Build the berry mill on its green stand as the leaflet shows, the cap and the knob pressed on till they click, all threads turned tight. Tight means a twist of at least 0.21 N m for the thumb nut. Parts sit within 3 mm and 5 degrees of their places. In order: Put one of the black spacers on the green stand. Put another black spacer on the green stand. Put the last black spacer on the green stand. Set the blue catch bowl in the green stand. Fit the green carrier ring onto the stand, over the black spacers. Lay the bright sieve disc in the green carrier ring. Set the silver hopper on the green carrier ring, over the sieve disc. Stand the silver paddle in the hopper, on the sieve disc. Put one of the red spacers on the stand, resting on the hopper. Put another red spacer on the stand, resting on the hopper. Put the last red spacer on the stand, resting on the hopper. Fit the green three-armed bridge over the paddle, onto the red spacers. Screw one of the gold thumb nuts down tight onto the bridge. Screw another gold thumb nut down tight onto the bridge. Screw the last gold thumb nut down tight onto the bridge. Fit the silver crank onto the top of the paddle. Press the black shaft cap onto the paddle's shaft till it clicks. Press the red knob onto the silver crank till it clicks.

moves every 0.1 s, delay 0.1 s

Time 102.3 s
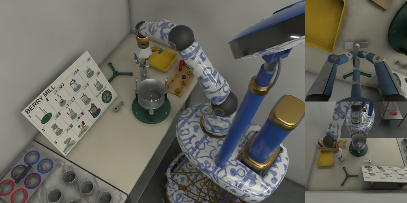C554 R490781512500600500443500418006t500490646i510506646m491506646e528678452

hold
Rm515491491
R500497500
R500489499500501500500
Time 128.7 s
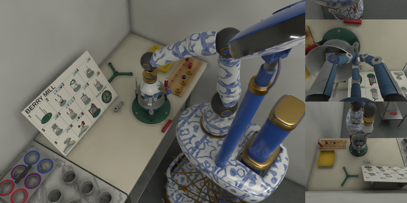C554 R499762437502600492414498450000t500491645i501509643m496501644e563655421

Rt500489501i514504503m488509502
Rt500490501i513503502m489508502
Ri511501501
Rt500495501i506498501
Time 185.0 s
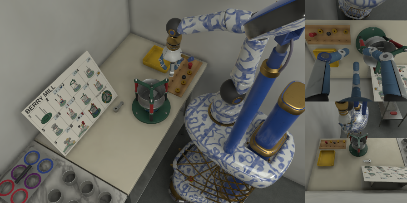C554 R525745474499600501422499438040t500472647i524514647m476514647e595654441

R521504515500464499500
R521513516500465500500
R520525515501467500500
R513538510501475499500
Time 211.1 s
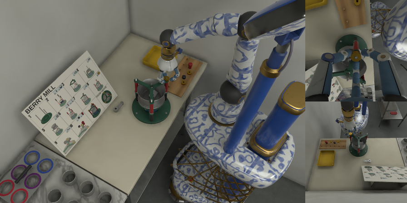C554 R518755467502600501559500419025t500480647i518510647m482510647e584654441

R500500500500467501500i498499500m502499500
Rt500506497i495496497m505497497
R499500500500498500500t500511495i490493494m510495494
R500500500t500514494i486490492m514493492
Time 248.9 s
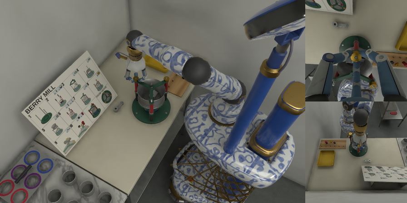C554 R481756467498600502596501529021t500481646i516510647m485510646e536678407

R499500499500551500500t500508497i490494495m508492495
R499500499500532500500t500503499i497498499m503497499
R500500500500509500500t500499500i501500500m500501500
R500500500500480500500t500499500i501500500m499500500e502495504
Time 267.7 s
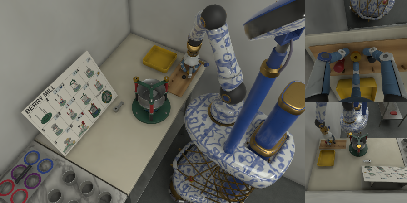C554 R554797514500600500410500457039t500472647i524514647m476514647e559667468

Rt500505500i496497500m505497500
Rt500505500
Rt500505500i496497500m505497500
Rt500505500i496498500m505497500
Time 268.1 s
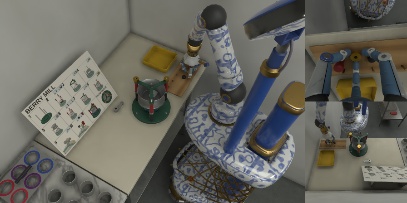C554 R554797513500600500410500457029t500478647i520511647m481511647e559667468

Rt500505500i496498500m505497500
Rt500503500i495498500m505497500
Rt500502499i498499499m502498499
Rt500507497i493496496m508495495
Rt500512495i487492493m514492492
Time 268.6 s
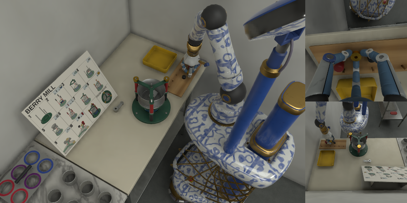C554 R554797514500600500410500457024t500480647i518510647m483510648e559667468

Rt500514493i484491491m518490490
Rm517490490
Rt500511494i487493493m514491492
Rt500509496i489494495m511492494
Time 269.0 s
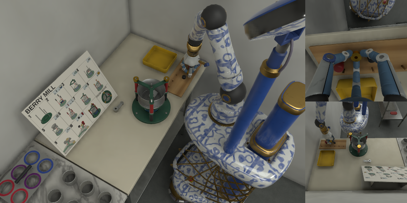C554 R554797513500600500410500457021t500482646i517510646m485510646e559667468

hold
R500498500
R498490497500497500500m511492494
R495480493500493500500
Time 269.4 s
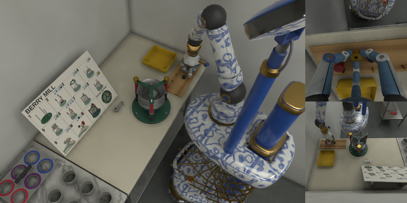C554 R554796513500600500410500455022t500481646i517510646m485510647e559666466

R491471486500486500500
R487465480500480500500t500510496m512491494
R483461476500476500500t500511495i487492493m514491492
R482459472500475500500t500513494i485491492m515490491
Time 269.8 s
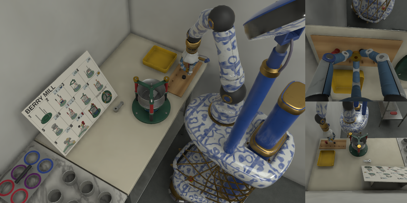C554 R549783507500600500422500437022t500481646i517510646m484509647e568658453

R481460470499474499500m516489491
R479461469499473499500
R477464468499473500500
R477465466499473500500
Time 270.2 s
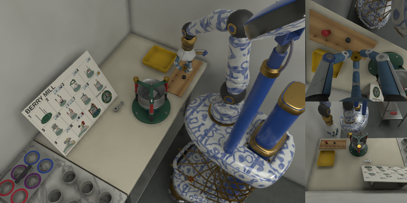C554 R539765493500600501456501410021t500481646i517509646m485509646e582654441

R476467464499473500500
R475469464499474500500
R474471463499474500500
R474472462499474500500
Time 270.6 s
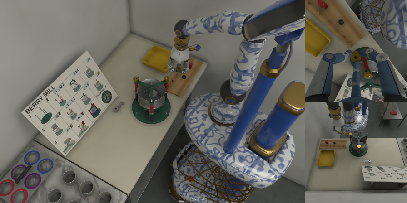C554 R530753479500600501489501401021t500481646i517509646m485509646e591654436

R473473461499473500500
R473475460499472500500
R472481459499470500500
R471486457499467500500
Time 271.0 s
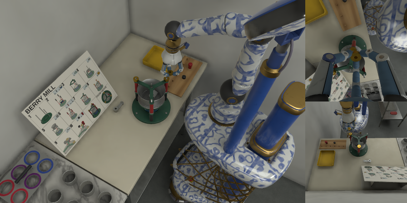C554 R519742463500600501529501404021t500481646i517509646m485509646e591654435

R470494457499465500500
R471501459499465500500
R474507463499467500500
R478510468499470500500
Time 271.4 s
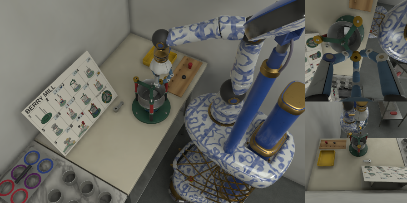C554 R505740443501600501576500434021t500481646i517509646m485509646e583654435

R483511475499475500500
R488510482499482501500
R494506491499491501500
hold
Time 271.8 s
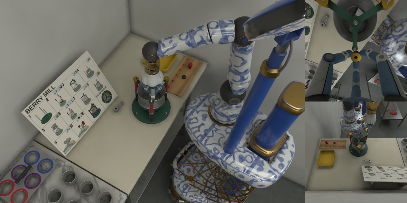C554 R500744435501600501591499458021t500481646i517509646m485509646e576655434

hold
hold
R500506499500500501500
R501511499500499501500
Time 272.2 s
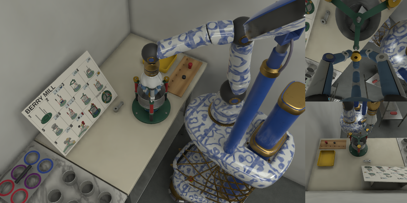C554 R499745435500600500591500458021t500481646i517509646m485509646e576655434

R500512500t500514494m515488491
R500509500
R500509500
R500508500
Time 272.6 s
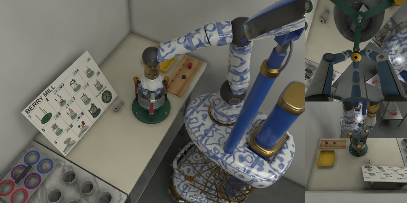C554 R500750435500600500591500458021t500481647i516509646m484509646e575655434

R500508500
R500507500
hold
R500501500
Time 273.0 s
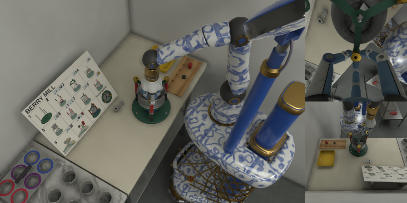C554 R500753435500600500591500458021t500481647i516509646m484509646e574655434

Rt500510495i491494495m510492494
hold
R500500500t500510496i491494496
R500502500m510492495
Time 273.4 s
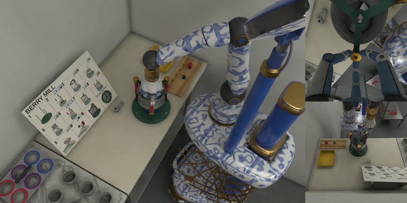C554 R500753435500600500591500458022t500481646i517509646m484509646e574655434

R500503500
R500504500t500509496i491495496m509492495
R500504500500504500500
R500503500501522500500
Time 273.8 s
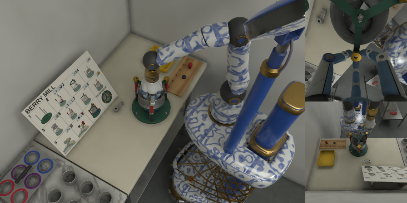C554 R500754435500600500591500458022t500481647i517509646m484509647e573655434

R500502500501542500500t500510496i490494495m510492494
R500502500500552500500t500511495i489493494m511491493
R500502500500554500500t500512495i488493494m512490493
R500502500500555500500
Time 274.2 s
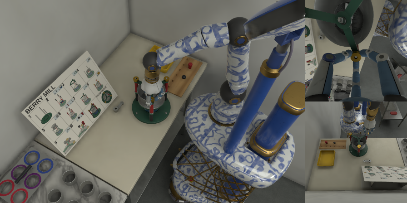C554 R500755435500600501542501409021t500481646i517509646m484509646e573655434

R500502500500555500500
R501502500500555500500
R501502500500555500500
R501502500500555499500
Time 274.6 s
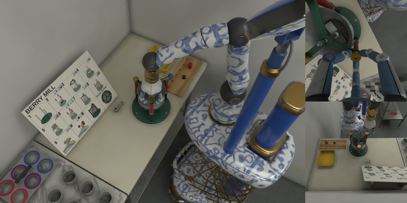C554 R500755435500600501474501404021t500481646i517509646m484509646e573655434

R501502500500555499500
R501502500500554500500
R501501500500554500500
R501502500499554500500
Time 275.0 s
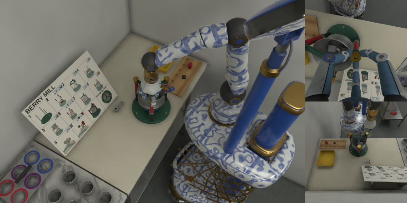C554 R499755435501600501408501461021t500481646i516509646m484509646e572655434

R501502499499555500500
R502501499500555500500
R501502499500555499500e499500495
R501502499500554499500
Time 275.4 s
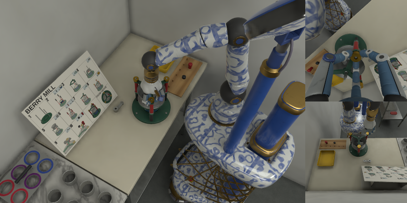C554 R499755435501600500405501530021t500482646i516510646m484509646e572655433

R501501499500554500500
R501502499500555500500
R501502499500555500500
R501502499500555500500
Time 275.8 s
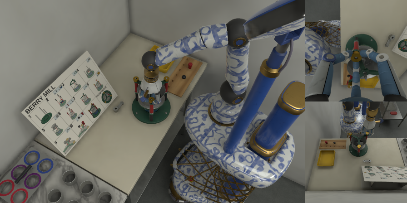C554 R499755435501600499455501589021t500482646i516510646m484510646e572655433

R501502499500555500500
R501502499500554500500
R500502499500554500500
R500502499500555500500
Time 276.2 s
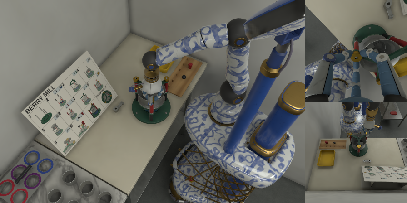C554 R499755435500600499532501595021t500482646i517510646m484510646e573655433

R500502499500555500500
R500502499500554500500
R500502499500551500500t500508497i491494496m509491495
R500502499500533500500t500503499i497498499m503497499
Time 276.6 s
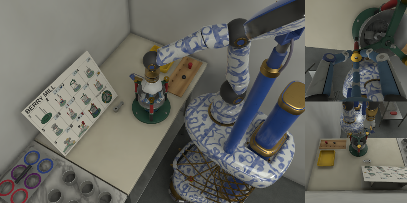C554 R499755435499600500590501543021t500482646i517510646m484510646e573655432

R500502499500510500500t500499500i500501500m499500500
R500502499500481499500t500499500i501501500m499501500
R500501499500457499500t500498500i501501500m498500500
R500500500500446500500t500498500i501500500m498501500
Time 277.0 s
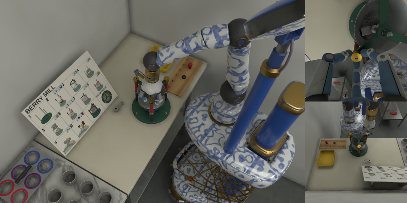C554 R499755435500600500589500545025t500480647i519512647m483511646e573655432

R501499500500444500500t500495500i504502500m496502500
R501500500500445500500m496502500
R500500500499445500500i502501500
R500499501499446500500
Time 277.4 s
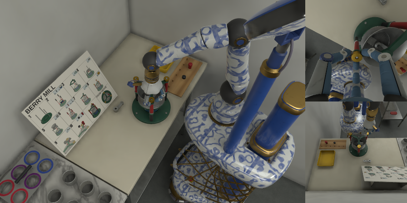C554 R500755435500600500528500596034t500475647i522513647m479512647e573655433

R500499500500445500500
R500500500500444500500
R500500500500445500500
R500499501500445500500
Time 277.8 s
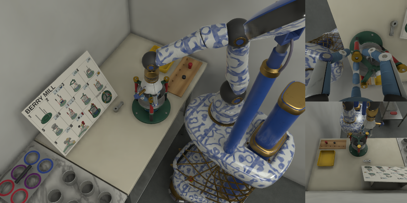C554 R500755435501600499449501586035t500475647i522513647m478513647e572655433

R501499500500445500500
R500499500500445500500
R500500500500445500500
R500500500500444500500
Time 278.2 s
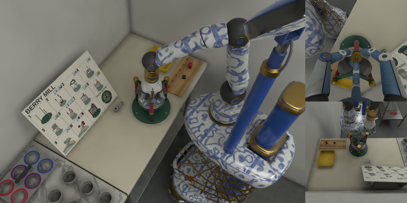C554 R500755435501600500401501512035t500475647i522513647m478513647e572655433

R500500500500445499500
R500500501500445499500
R500500501500445500500
R500500500500445500500
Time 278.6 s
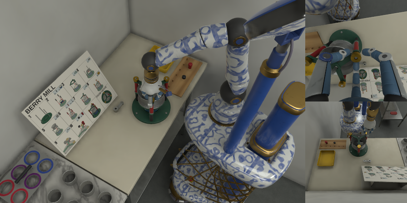C554 R500755435501600501417502444035t500475647i522513647m478513647e572655434

R500500500500444500500
R500500500500445500500
R500499500500445500500
R500499500500445500500
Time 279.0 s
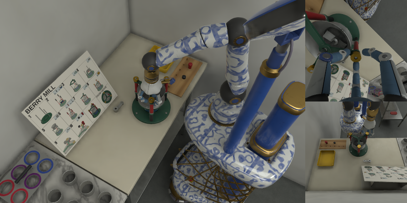C554 R500755435500600501485501401035t500475647i522513647m478513647e573655434

R500500500500445500500t500503500i498499500m502499500
R500500500500445500500t500505500i496497500m504497500
R500500500500445500500t500505500
R500500500500445500500t500505500i496497500m504497500
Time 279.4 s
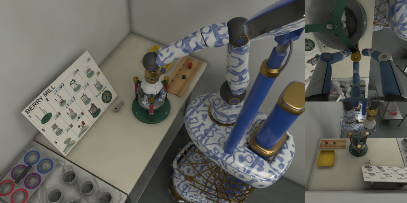C554 R500755435500600501569501428027t500479647i519511647m481511647e573655434

R500500500500449500500t500500499i496498500m505498500
R500500500500467500500t500499500i498499500m505498500
R500500500i500500499m503499500
R500500500500498500500t500507498i494496497m505498497
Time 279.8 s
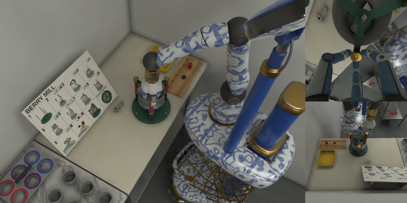C554 R500755435499600501595501469025t500478647i518511647m484509647e573655435

Rt500510497i489493495m509495495
Rt500508497i490494496
R500499500500504500500t500508497i490493495m510495495
R500499500500523500500
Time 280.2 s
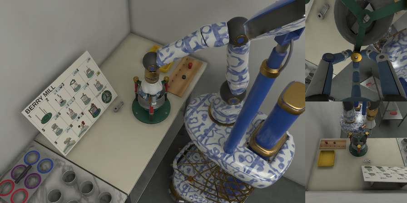C554 R500755435499600501595501467022t500480647i517510647m484509647e573655435

R500500500500543500500
R501500500500553500500t500509497i488495495m510494495
R501500501500555500500t500510496i486494494m511493494
R501499501500555500500t500511495i485494493m512492493
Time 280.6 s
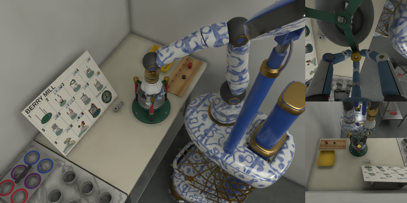C554 R500755435500600501541501409022t500481647i517510646m484509646e573655435

R501499500500555500500t500511495m513491493
R501500500500555500500i486493493
R501499500500555500500
R501499500500556500500m513492493
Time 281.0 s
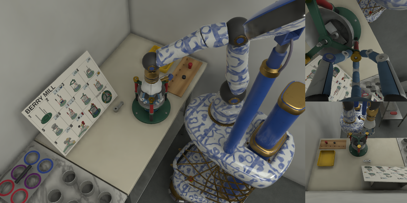C554 R500755435500600501462501407022t500481647i516510646m484509647e573655434

R501500500500555500500
R501500500500555500500
R501499500500555500500
R501499500499555500500
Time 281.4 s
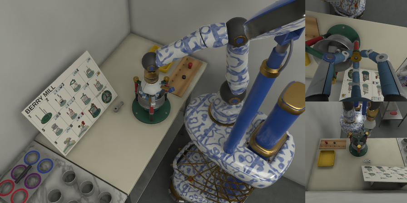C554 R500755435501600501407501464022t500481646i516511646m484509647e572655434

R501499500499555500500
R501499499500556500500
R501499499500555500500
R501499499500555500500
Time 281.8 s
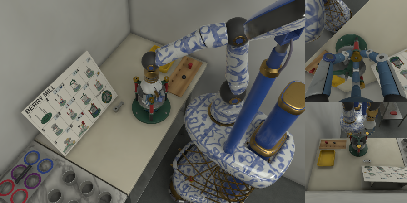C554 R500755435501600500406501534022t500482646i516511646m484509647e572655434

R501499499500555500500
R501499499500556500500
R501499499499555500500
R501499500499555500500i486493493m514492492
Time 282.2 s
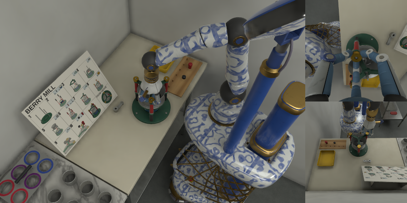C554 R500755435501600499460501592022t500482646i516511646m484510647e572655434

R501500500500555500500
R500500499500555500500
R500499499500555500500
R500499499500555500500
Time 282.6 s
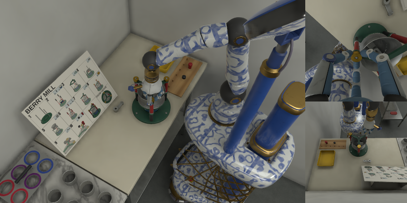C554 R500755435500600499540501592022t500482646i517511647m485510646e573655434

R500499499500555500500
R500499500500555500500i485494493m513491493
R501499500500551500500t500508497i488495495m510493495
R501499500500533500500t500503499i496498499m504498499
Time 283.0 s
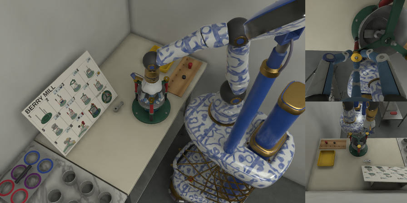C554 R500755435499600499593501536022t500481647i517511647m485510646e573655434

R500499500500509500500t500499500i501500500m500501500
R500500499500480500500i501501500m499501500
R500500500500457500500t500499499i501501499m498501499
R501500500500447500500t500498499i502501499
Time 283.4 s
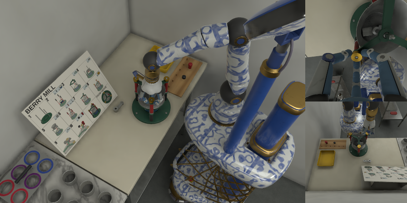C554 R500755435499600499584501554026t500480647i518512647m483511647e573655434

R501500500500444500500t500495500i504502500m495503500
R500500500500445500500i503501500
R500500500500445500500m496501500
R500499500500445500500
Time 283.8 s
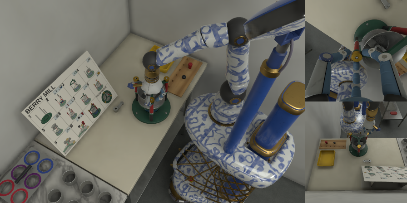C554 R500755435500600499518501598034t500475647i522513646m479513646e573655434

R500499501500444500500
R500500500500444500500
R500500500500445500500
R500500500500445500500
